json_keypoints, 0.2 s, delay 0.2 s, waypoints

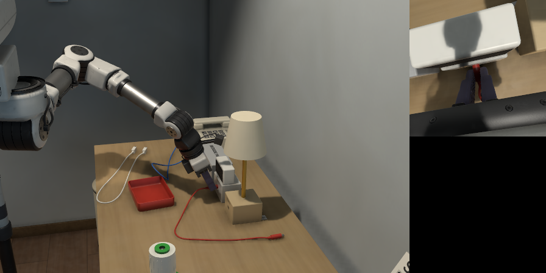R 729 140 790, 42 1 -91, 2 -100 0, 11. Base. Camera 430 -1141 1494, 20 90 -38, 98 -21 0
{"arm": {"points": [678.7, 139.5, 899.1, 729.1, 155.8, 790.3, 729.5, 124.8, 790.3]}, "base": [0.0, 0.0, 0.000]}

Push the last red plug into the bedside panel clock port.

{"arm": {"points": [676.5, 139.4, 903.1, 726.0, 160.7, 793.9, 726.6, 119.7, 793.9]}, "base": [-0.1, 0.0, 0.000]}
